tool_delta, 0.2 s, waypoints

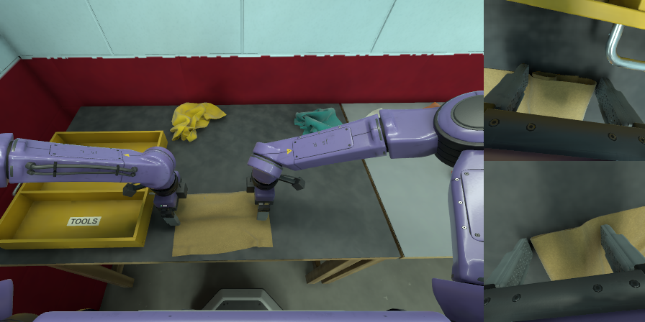R 58 621 296, 0 100 0, 0 0 -100, 94. L -193 623 280, 0 100 0, -1 0 100, 92. Base. Head 0 54. Camera 638, 0 81 58, 100 0 0

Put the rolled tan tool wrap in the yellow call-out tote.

R500500503500500500500 L500500502500500500500 B500500500 E499499
